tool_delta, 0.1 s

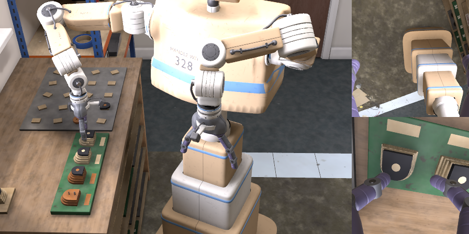R -370 1140 1398, -1 100 -1, 12 0 -99, 50, tips 0 -34 146, 0 33 147. L 59 899 985, 0 100 0, -89 0 46, 126, tips 0 75 146, 0 -74 147. Base. Camera 2022, -2 61 79, 100 3 0

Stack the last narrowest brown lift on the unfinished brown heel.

R490435499501501495501t500500500i500500500 L500500500500500500500 B500500500
